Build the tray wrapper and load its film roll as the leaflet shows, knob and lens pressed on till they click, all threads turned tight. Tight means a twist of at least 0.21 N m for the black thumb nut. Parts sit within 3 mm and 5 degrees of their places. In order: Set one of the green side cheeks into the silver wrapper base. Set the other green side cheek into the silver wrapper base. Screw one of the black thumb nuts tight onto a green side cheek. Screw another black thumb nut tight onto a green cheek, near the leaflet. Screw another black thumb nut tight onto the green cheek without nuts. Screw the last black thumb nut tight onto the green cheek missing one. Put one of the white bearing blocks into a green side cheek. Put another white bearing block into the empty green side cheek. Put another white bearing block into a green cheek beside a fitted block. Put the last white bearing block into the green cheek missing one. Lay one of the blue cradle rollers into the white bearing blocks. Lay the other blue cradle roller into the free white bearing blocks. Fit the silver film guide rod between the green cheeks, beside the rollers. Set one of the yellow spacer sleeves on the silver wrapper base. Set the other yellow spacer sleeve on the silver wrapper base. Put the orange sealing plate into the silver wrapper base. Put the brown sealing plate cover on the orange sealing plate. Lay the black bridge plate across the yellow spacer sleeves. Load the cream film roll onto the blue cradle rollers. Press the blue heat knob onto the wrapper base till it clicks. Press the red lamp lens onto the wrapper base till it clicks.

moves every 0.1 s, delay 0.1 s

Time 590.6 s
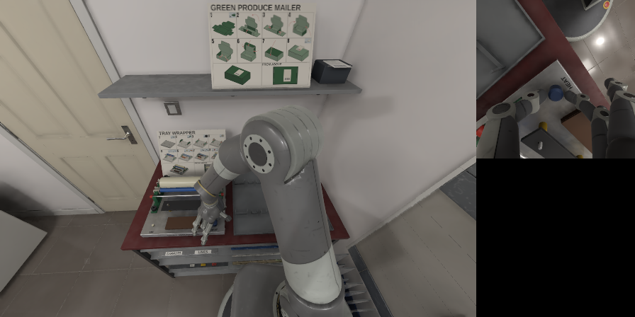C544 R472689336497600499439497421032t500472674i530598675m500527678r470596675e518540299

R500494500t500497502i500520487r500520488
Ri500515489
Ri500510492r500510493
Rt500503500i500505495m500496500r500509493
Rt500512500m500488500
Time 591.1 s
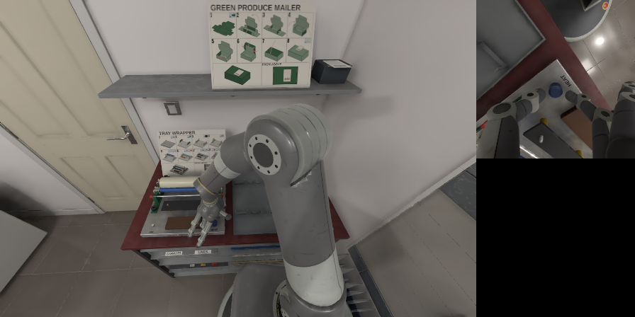C544 R472686336497600499439497421037t500469676i530620661m500529678r470618662e520539298

hold
Rt500501500m500499500
Rt500508498i500503497m500488496r500498502
Rt500503500i500505496m500497500r500499500
Rt500507498i500504496m500490497r500499501
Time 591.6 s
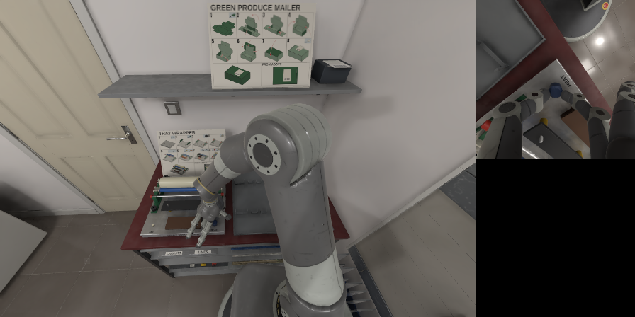C544 R472686336497600499439497421018t500478675i530619662m500519677r470625657e520539298

Rt500510496i500501499m500486494r500497503
Rt500505498i500499501m500491497r500497502
Rt500499501m500499500
Rt500499501m500501501r500498501
Rt500501501i500500499m500500501r500496503
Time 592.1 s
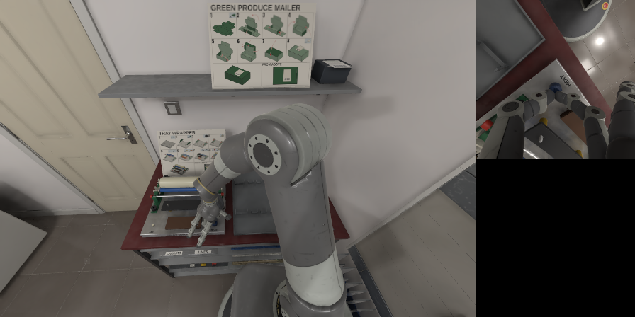C544 R472686336497600499439497421000t500486673i530618663m500508674r470619662e520539298

Rt500503500i500499501m500498500r500495504
Rt500497502i500503497m500507504r500501499
Ri500507494m500509504r500509493
R500500500m500511504
Ri500505496m500511505
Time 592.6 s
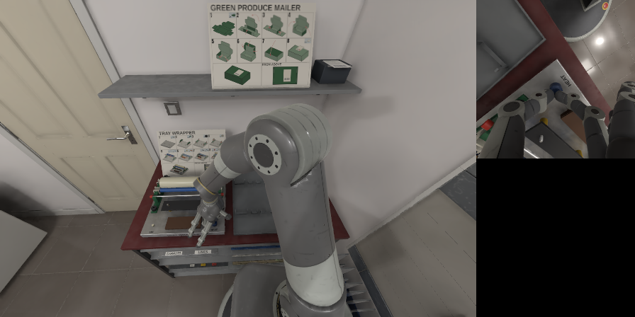C544 R472686336497600499439497421001t500484675i530620662m500509675r470619662e520538298

Ri500504496m500510504
Ri500502498m500509504
Rm500509503
Rm500499499
R500501500m500495498
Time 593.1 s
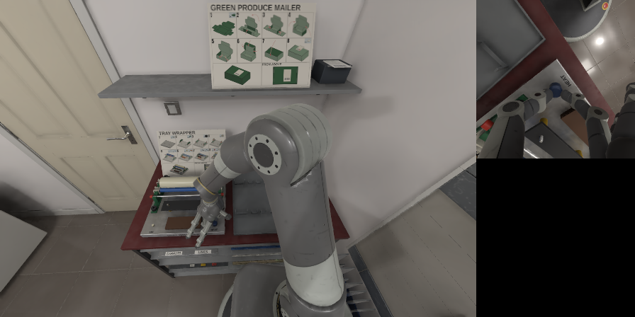C544 R472686336497600499439497421015t500483676i530625657m500521680r470625657e520538298

R500502500
R500503500
R500503500
R500504500m500498499
R500505499m500497499
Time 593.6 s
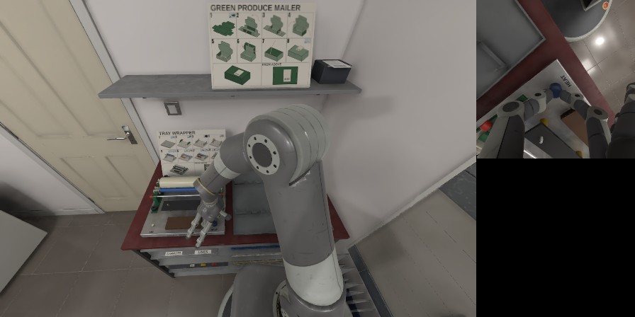C544 R472687336497600499439497421011t500483676i530625657m500517679r470625657e519539298

R500506499
R500507499t500498501
R500507499
Rm500497500
Rm500497500
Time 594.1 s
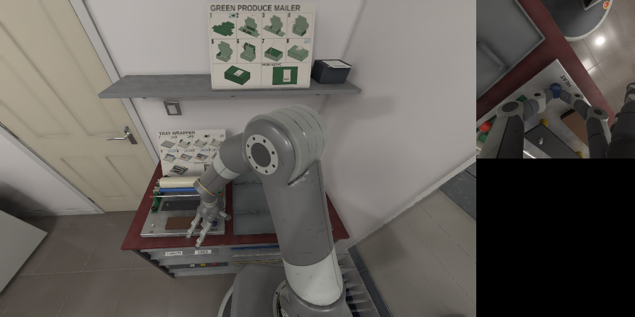C544 R472687336497600499439498421011t500482675i530625657m500517678r470625657e519539299

hold
Rm500497500
R500508500
R500509500t500499502
R500510500m500496500
R500511500
